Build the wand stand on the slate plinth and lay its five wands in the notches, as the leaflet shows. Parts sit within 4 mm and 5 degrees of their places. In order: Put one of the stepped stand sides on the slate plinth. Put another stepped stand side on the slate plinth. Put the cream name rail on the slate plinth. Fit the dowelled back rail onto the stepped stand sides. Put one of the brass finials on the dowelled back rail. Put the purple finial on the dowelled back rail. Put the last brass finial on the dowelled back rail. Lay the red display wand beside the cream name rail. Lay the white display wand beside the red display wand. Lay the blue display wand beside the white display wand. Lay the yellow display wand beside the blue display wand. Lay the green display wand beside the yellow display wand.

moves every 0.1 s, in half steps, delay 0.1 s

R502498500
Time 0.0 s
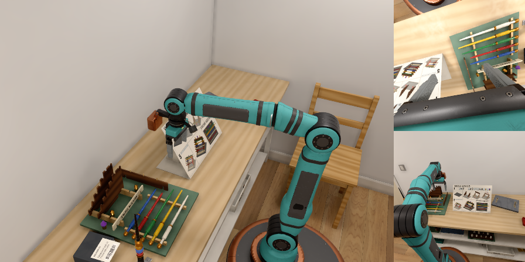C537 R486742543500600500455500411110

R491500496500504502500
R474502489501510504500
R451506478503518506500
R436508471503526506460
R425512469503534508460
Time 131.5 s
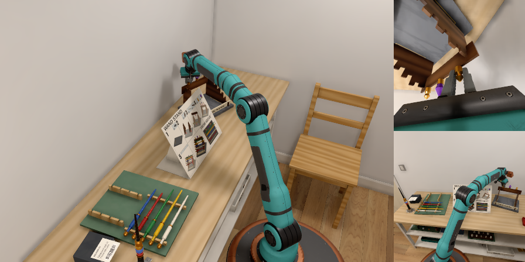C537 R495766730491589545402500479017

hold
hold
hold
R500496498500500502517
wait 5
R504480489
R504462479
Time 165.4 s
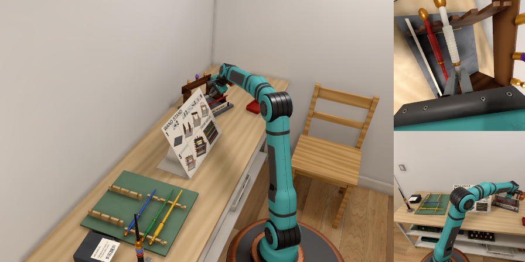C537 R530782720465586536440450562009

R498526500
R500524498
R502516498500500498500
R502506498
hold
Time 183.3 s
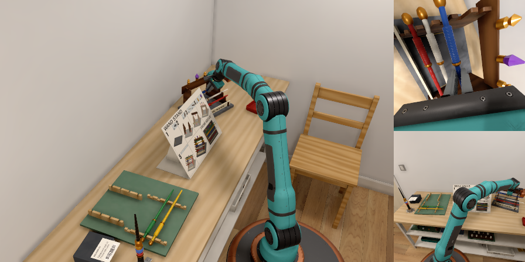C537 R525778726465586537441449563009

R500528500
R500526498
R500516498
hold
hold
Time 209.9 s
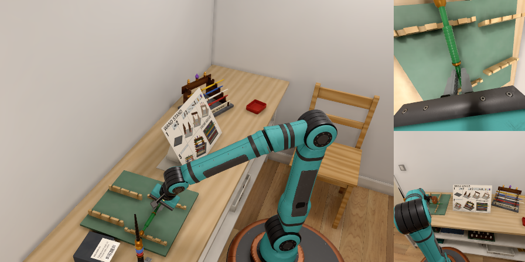C537 R464792503463591516415460534009

hold
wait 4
R503480504
R506464511
R516450534
R527448560498502500500
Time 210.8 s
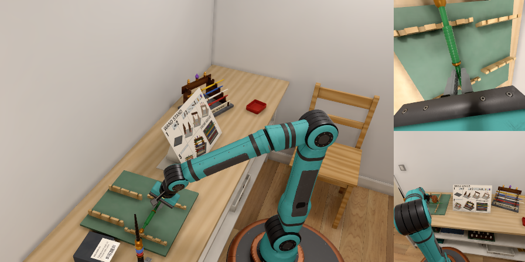C537 R464789504462591516415459534009

R536446587500504500500
R541444604500506502500
R545444612
R545446614502506502500
R543448616502506500500
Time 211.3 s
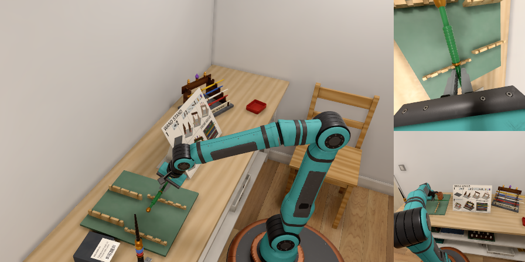C537 R472777522462591516416459537009

R543448616502506500500
R542448618500506500500
R544448618502508500500
R542450618502508500500
R540450619502508500500
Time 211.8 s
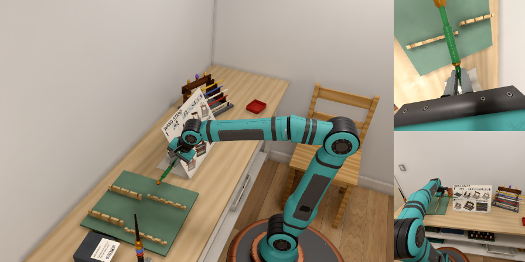C537 R481766548463591517418459540009

R540450619502506500500
R538450619502508500500
R538452619502508500500
R536452621502508500500
R536452621502508500500
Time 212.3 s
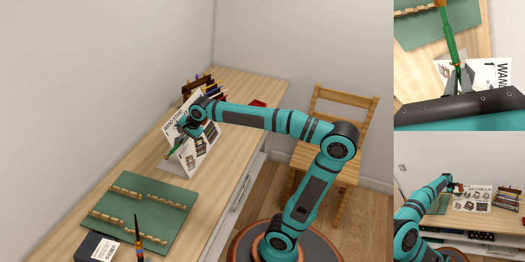C537 R490755575464591519420459544009

R534452622502508500500
R532452622502508500500
R531454625502508502500
R531454625502510502500
R529456625502510502500
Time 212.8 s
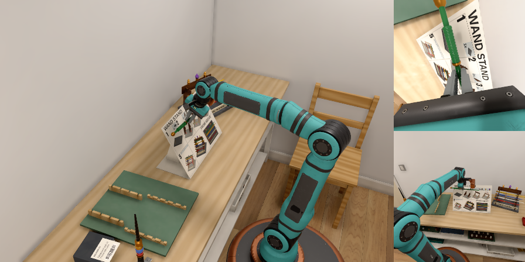C537 R497744602465591522423458548009

R527456625502508502500
R525458626502508502500
R523460626502508502500
R521464626503508504500
R519468629505508503500
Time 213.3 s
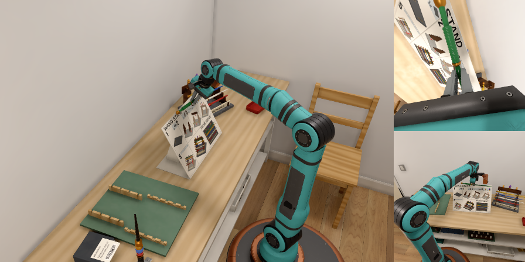C537 R503735631465590525427457553009

R517472629505508503500
R513478630505508503500
R511488630505508503500
R511498630505508503500
R511506630505508503500
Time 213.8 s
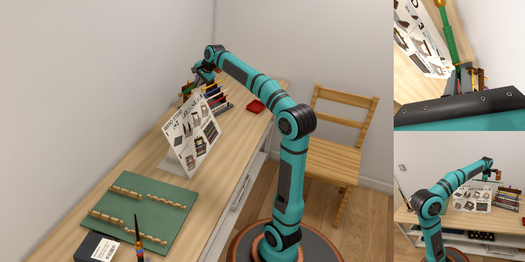C537 R506730661464589529431454556009

R511518626503508504500
R512528624503506504500
R516540621503506504500
R517546619505506503500
R521554616504506501500
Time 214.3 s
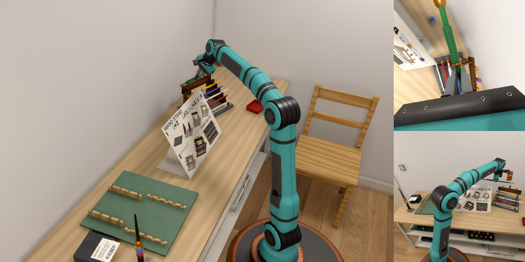C537 R509735690464588532435452559009

R521558614504506501500
R524562609502506502500
R526562607502506502500
R529564603502506502500
R526564597
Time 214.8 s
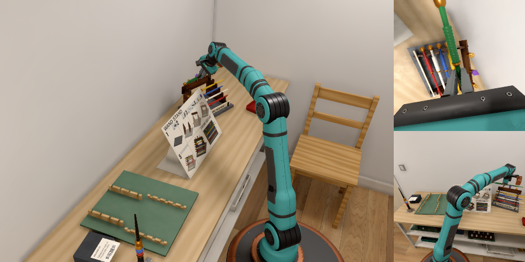C537 R513749716464586535438450561009

R519562584502504502500
R510556565
R499544541
R496532521
R495518507
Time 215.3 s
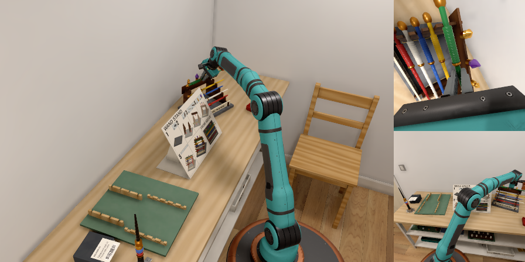C537 R517763734464586537440449562009

hold
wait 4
R501496496
R501494494
hold
hold
